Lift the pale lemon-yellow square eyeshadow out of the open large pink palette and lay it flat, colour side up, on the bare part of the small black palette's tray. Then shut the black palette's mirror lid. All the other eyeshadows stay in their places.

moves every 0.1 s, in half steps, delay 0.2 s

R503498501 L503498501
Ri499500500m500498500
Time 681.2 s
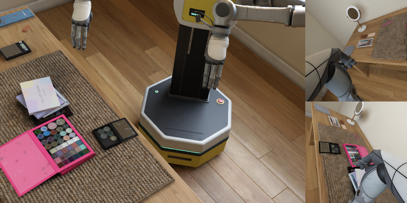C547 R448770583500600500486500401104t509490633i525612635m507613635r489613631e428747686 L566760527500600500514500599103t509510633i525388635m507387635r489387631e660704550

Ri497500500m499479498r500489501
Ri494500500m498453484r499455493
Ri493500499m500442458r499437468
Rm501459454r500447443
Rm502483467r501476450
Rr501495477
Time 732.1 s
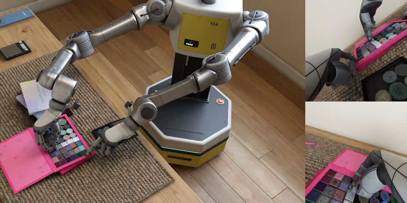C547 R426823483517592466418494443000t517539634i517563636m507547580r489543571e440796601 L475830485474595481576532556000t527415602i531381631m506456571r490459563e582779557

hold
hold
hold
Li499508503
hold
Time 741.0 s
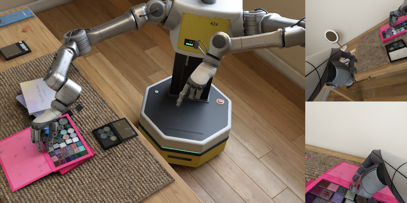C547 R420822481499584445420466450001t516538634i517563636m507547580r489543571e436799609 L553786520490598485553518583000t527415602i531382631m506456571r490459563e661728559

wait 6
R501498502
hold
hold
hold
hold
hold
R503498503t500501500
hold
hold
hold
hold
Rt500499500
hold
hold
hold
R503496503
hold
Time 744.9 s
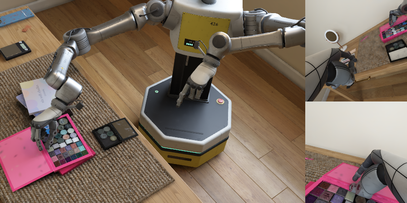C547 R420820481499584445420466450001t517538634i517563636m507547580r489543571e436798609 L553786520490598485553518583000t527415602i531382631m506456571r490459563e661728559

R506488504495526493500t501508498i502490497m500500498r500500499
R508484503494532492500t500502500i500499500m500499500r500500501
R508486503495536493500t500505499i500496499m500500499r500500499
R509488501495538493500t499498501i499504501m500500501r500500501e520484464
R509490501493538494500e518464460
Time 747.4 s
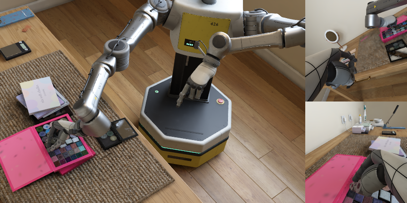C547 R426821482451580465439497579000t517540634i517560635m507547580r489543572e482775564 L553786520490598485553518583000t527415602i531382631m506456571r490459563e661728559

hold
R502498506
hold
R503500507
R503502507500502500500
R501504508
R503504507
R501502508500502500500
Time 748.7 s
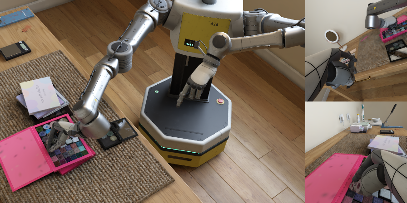C547 R426823483451580466440498580000t517540634i517560635m507547580r489543572e484776564 L553786520490598485553518583000t527415602i531382631m506456571r490459563e661728559

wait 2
R503498507
hold
R500498506
R500498506
hold
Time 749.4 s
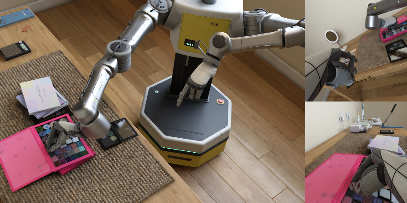C547 R425823483451580466440498580000t517540634i517560635m507547580r489543572e484776564 L553786520490598485553518583000t527415602i531382631m506456571r490459563e661728559

hold
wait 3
R503498507
hold
hold
hold
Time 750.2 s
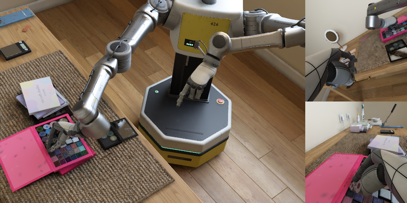C547 R425823483451580466440497580000t517540634i517560635m507547580r489543572e483776564 L553786520490598485553518583000t527415602i531382631m506456571r490459563e661728559

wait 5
R501496508
hold
hold
R504498505
hold
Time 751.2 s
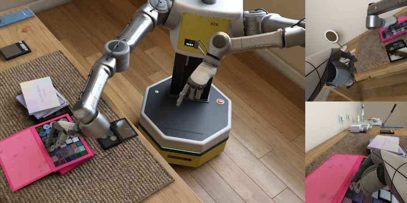C547 R425823483451580466440498580000t517540634i517560635m507547580r489543572e482776565 L553786520490598485553518583000t527415602i531382631m506456571r490459563e661728559

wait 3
R503498507
R504496509
hold
hold
R500498506
hold
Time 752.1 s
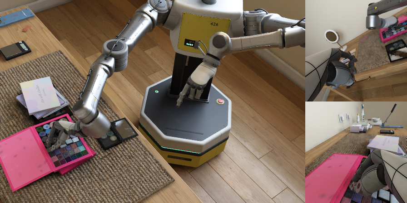C547 R425823484451580466440498580000t517540634i517560635m507547580r489543572e480776565 L553786520490598485553518583000t527415602i531382631m506456571r490459563e661728559

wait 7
R504498505
hold
hold
hold
hold
hold
R500498504
hold
hold
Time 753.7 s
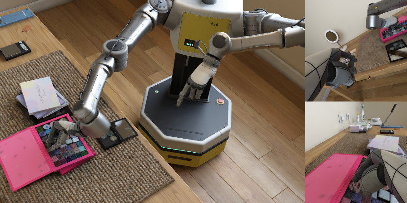C547 R425823484451580466440498580000t517540634i517560635m507547580r489543572e480776565 L553786520490598485553518583000t527415602i531382631m506456571r490459563e661728559

R502496506
hold
hold
hold
R502498506
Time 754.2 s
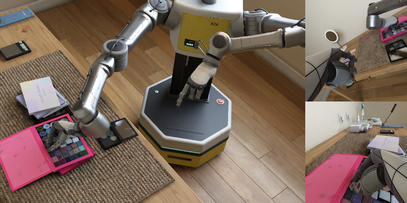C547 R425824484451580466440498580000t517540634i517560635m507547580r489543572e480776566 L553786520490598485553518583000t527415602i531382631m506456571r490459563e661728559

hold
hold
R502496506
hold
hold
R502498506
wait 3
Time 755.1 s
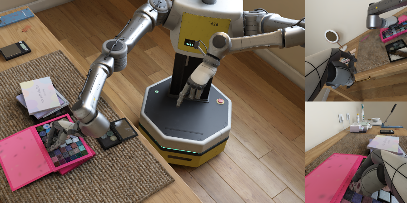C547 R425824484451580466440498580000t517540634i517560635m507547580r489543572e479776566 L553786520490598485553518583000t527415602i531382631m506456571r490459563e661728559

hold
R502496504498500501500
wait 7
R502498506497500499500
hold
R502498506497500499500
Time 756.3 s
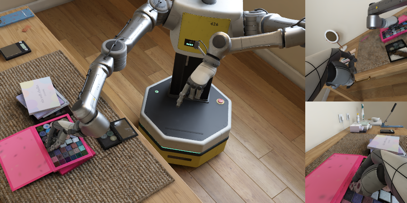C547 R425824484451580465440498580000t517540634i517560635m507547580r489543572e478776566 L553786520490598485553518583000t527415602i531382631m506456571r490459563e661728559

R502496504497500499500
R502496504497500499500
R502498504497500499500
R502498506
hold
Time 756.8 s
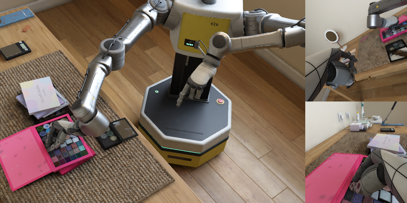C547 R425824484452579463440501580000t517540634i517560635m507547580r489543572e476776567 L553786520490598485553518583000t527415602i531382631m506456571r490459563e661728559

hold
hold
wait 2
R503498501
hold
hold
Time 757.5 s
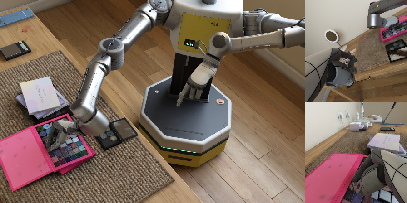C547 R425824484452579463440501580000t517540634i517560635m507547580r489543572e476776567 L553786520490598485553518583000t527415602i531382631m506456571r490459563e661728559

hold
hold
hold
R502496506
hold
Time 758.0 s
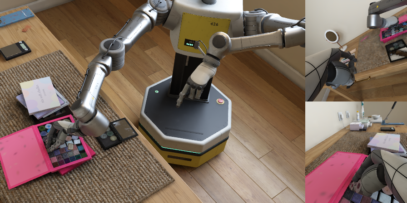C547 R425824484452579463440501580000t517540634i517561635m507547580r489543572e477776567 L553786520490598485553518583000t527415602i531382631m506456571r490459563e661728559

hold
hold
hold
hold
hold
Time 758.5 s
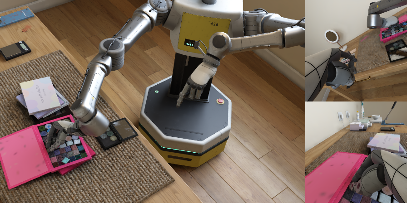C547 R425824484452579463440501580000t517540634i517561635m507547580r489543572e476776567 L553786520490598485553518583000t527415602i531382631m506456571r490459563e661728559

hold
hold
hold
R503498503
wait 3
Rt500504500i500497500
Rt501505500i501496500
Rt501505500i501495500
Rt500502499i500499499m500500499r500500499
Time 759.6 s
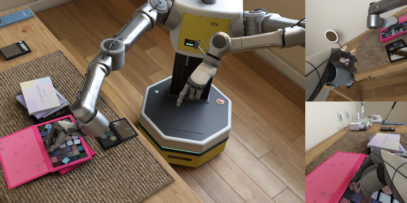C547 R425824484452579463440501580000t517541635i517560636m507547580r489543572e477776567 L553786520490598485553518583000t527415602i531382631m506456571r490459563e661728559

Rr500500498
Rm500500498
hold
hold
Ri500499500
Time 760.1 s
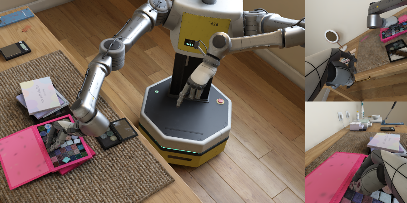C547 R425824484452579463440501580000t517542634i517560635m507547579r489543570e477776567 L553786520490598485553518583000t527415602i531382631m506456571r490459563e661728559

hold
Rt500503499i500497499m500500499r500501499
Rm500500498r500501498
Rt500503499m500500497r500500497
Rt500503499m500500497r500500497
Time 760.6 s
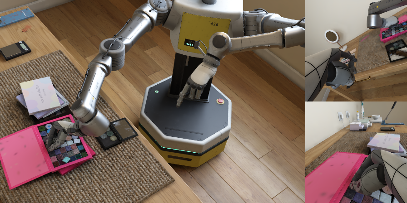C547 R425824484452579463440501580000t517543634i518558635m507547577r489544569e477776567 L553786520490598485553518583000t527415602i531382631m506456571r490459563e661728559

Rt500503499
R502496506t500498501i500502501m500500505r500500504
Ri500498501
R502494504
Rt500502499i500499499
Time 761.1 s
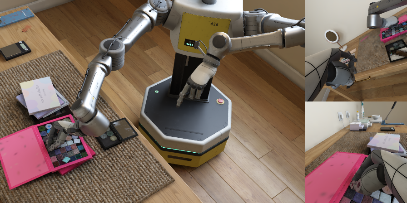C547 R425824484452579463440501580000t517542635i518558636m507547579r489544570e476776567 L553786520490598485553518583000t527415602i531382631m506456571r490459563e661728559

Rt501507498i501496498m500500498r500500499
R502496506m500500496r500500497
hold
Rm500500497r500500497
R503496503m500500497r500501497
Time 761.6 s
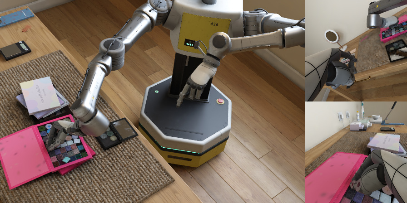C547 R425823484452579463440501580000t518544634i518557635m507547577r489544568e476776567 L553786520490598485553518583000t527415602i531382631m506456571r490459563e661728559

hold
hold
R502490506
R504482505t500503499i500497499m500500501r500499501
R507470506t499498500i499502500m500500503r500499503
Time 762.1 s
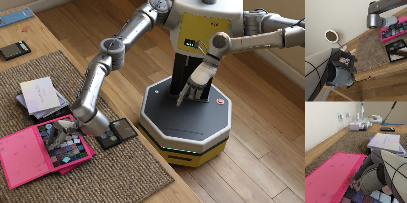C547 R425823484452579463440501580000t518544634i518557635m507547574r489545565e476776567 L553786520490598485553518583000t527415602i531382631m506456571r490459563e661728559

R507460506t499493500i499507500m500500506r500499505
R507456506t499493500i499507500r500499505
R507460506
R505470507r500500501
R502484506
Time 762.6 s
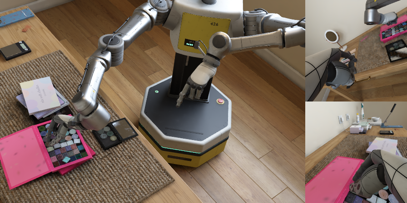C547 R426814484452579463440501580002t516538634i517564635m507547580r489543571e475771568 L553786520490598485553518583000t527415602i531382631m506456571r490459563e661728559

R502492504
R503496503
hold
hold
hold
R510480509
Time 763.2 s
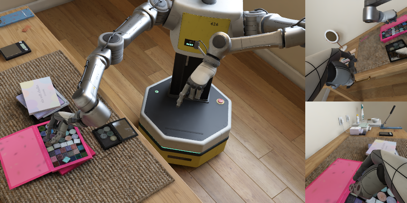C547 R426812485452579463440501580003t516537634i517564635m507547580r489543571e475770568 L553786520490598485553518583000t527415602i531382631m506456571r490459563e661728559

R518462512
R523448514
R523450514e503470503
R515468511
hold
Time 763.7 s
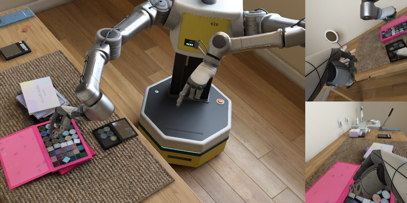C547 R430803487452579463440501580003t516537634i517564635m507547580r489543571e473764571 L553786520490598485553518583000t527415602i531382631m506456571r490459563e661728559

hold
hold
R503498503
R504500500499498498500
R509506496496496495500
R515516489494494490500
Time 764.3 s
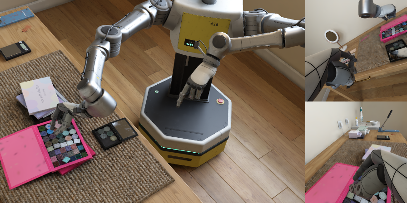C547 R431802487452579463440501580003t516537634i517564635m507547580r489543571e473763571 L553786520490598485553518583000t527415602i531382631m506456571r490459563e661728559

R522526480489490485500
R532534474485488480500e497514499
R544538469480484473500e489510505
R555540465477482466500e485514506
R566540460472482458500e481520506
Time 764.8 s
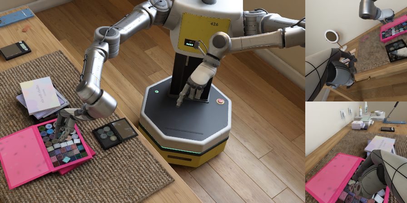C547 R437809481466581452435516574003t516537634i517564635m507547580r489543571e470765572 L553786520490598485553518583000t527415602i531382631m506456571r490459563e661728559

R578534457467484451500e477522512
R591524458465486445500e474526515
R600510459461488438500e471528518
R603492462458492431500e467528524
R601472467456498425500e464532523
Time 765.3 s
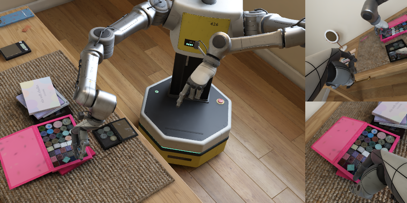C547 R459818469506570429443561555003t516537634i517564635m507547580r489543571e463771576 L553786520490598485553518583000t527415602i531382631m506456571r490459563e661728559

R594448472456506419500e463530526
R580426478458512414500e462530533
R559408485460518408500e464534532
R530394490464524402500e463536537
R500386494470532400500e463532537
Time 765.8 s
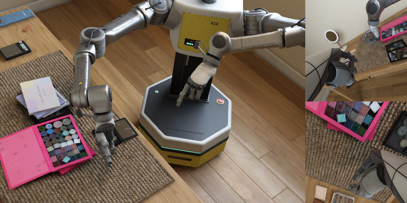C547 R484805459534521408505597524003t516537634i517564635m507547580r489543571e453777584 L553786520490598485553518583000t527415602i531382631m506456571r490459563e661728559

R465390499476538400500e463532537
R435402505482542397500e466534542
R407424510489546399500e467536540
R389450513498548399500e471532540
R381472516503550402500e474526537
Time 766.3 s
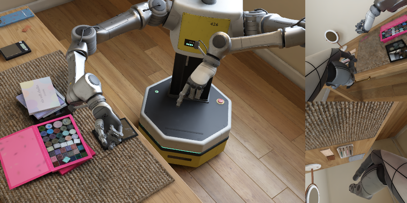C547 R475776457498483401583555489003t516537634i517564635m507547580r489543571e443782595 L553786520490598485553518583000t527415602i531382631m506456571r490459563e661728559

R388492516507552406500
R404508514513552410500e492528516
R431518511517548420500e499516503
R459534510526544433500e507508491
R480544515534540445500e510498483
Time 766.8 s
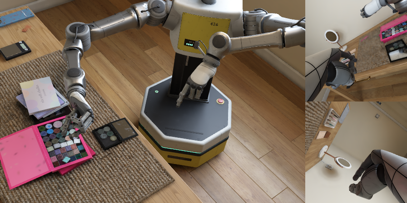C547 R445774461451515414583479449003t516537634i517564635m507547580r489543571e439786602 L553786520490598485553518583000t527415602i531382631m506456571r490459563e661728559

R500558522541534457500e511490480
R514562529545526468500e512484482
R526562537550520475500e513478479
R532558545551514481500e512478482
R536552550548510485500e511478485
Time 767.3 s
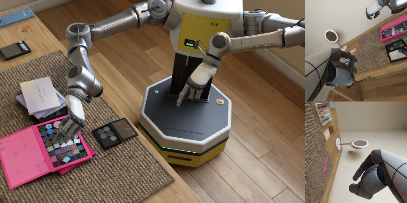C547 R441791467444562445552475418003t516537634i517564635m507547580r489543571e440783599 L553786520490598485553518583000t527415602i531382631m506456571r490459563e661728559

R536544550544506486500
R535536548539502490500
R533528543534500493500
R526518537527500493500
R521512530522500495500
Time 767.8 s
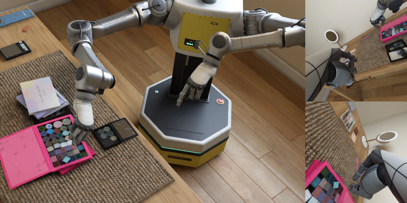C547 R450805481450584478545503411003t516537634i517564635m507547580r489543571e442778597 L553786520490598485553518583000t527415602i531382631m506456571r490459563e661728559

R513506521514500498500
R508500510
hold
hold
hold
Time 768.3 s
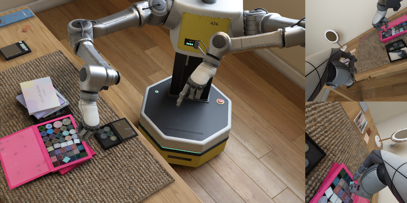C547 R454808487452587489546514412003t516537634i517564635m507547580r489543571e442777596 L553786520490598485553518583000t527415602i531382631m506456571r490459563e661728559

hold
hold
R500498500
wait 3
R503512501
R504526500503500501500
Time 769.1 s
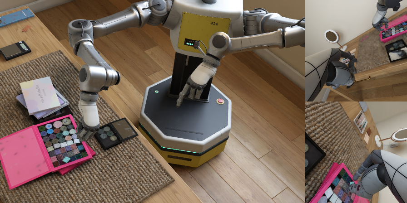C547 R454808486453587489545514412003t516537634i517564635m507547580r489543571e443777596 L553786520490598485553518583000t527415602i531382631m506456571r490459563e661728559

R504538500
R504540500503500501500
R505534502
R505524502501500502500
R504516500501500502500
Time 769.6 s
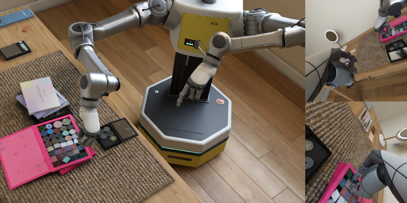C547 R454818486452587491545516412003t516537634i517564635m507547580r489543571e443781596 L553786520490598485553518583000t527415602i531382631m506456571r490459563e661728559

R503512501
hold
hold
R503496501
hold
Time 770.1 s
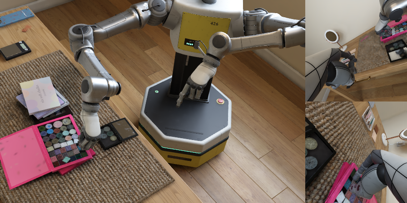C547 R454821486452587492545517412003t516537634i517564635m507547580r489543571e443782595 L553786520490598485553518583000t527415602i531382631m506456571r490459563e661728559

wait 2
R507496506495500498500
R512496513489500494500
R513498516484500492500
R514502514484500493500
R510504509490500496500
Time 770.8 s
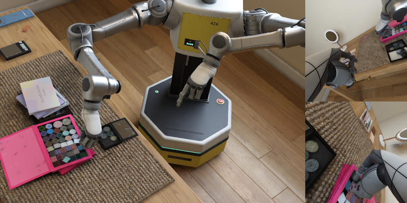C547 R456821488455588485546509411003t516537634i517564635m507547580r489543571e440784600 L553786520490598485553518583000t527415602i531382631m506456571r490459563e661728559

R509502505494500496500
hold
hold
R501498502
hold
